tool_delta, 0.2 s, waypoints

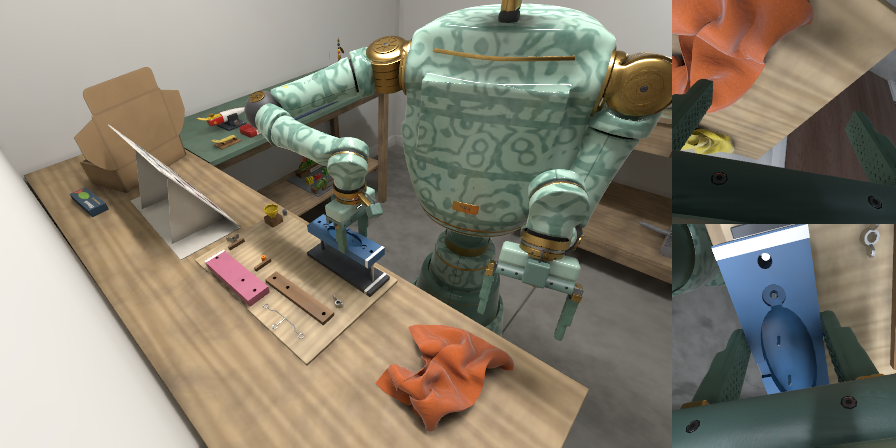R 1 559 641, 1 100 0, -69 1 -72, 58. L 276 534 387, -20 91 -37, 88 0 -48, 110. Base. Camera 677, -4 62 78, 100 7 0

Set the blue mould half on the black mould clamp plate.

R500500500500500499491 B500500500
